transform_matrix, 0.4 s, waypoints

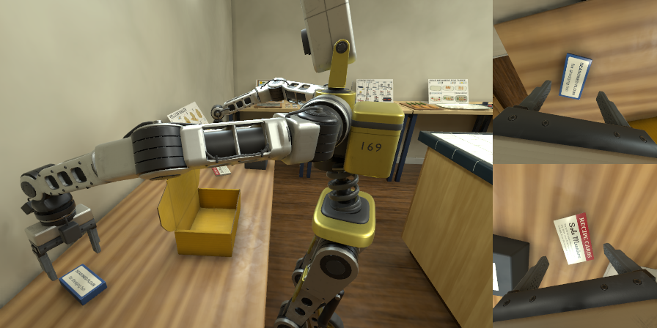R 562 -228 85, 0 1 -100, 73 69 1, 104. L 524 499 84, 0 0 -100, -12 -99 0, 86. Base. Camera -32 717 517, 40 -83 -40, -90 -43 -1
right matrix: -0.687 0.726 0.003 0.562 0.726 0.687 0.005 -0.228 0.002 0.005 -1.000 0.085; gripper: 0.104
left matrix: 0.993 -0.116 -0.002 0.524 -0.116 -0.993 0.004 0.499 -0.002 -0.003 -1.000 0.084; gripper: 0.086
base: 0.000 0.000 0.000

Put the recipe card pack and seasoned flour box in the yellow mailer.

right matrix: -0.687 0.726 0.003 0.562 0.726 0.687 0.005 -0.226 0.002 0.005 -1.000 0.015
left matrix: 0.989 -0.147 0.001 0.524 -0.147 -0.989 -0.001 0.501 0.002 0.000 -1.000 0.018
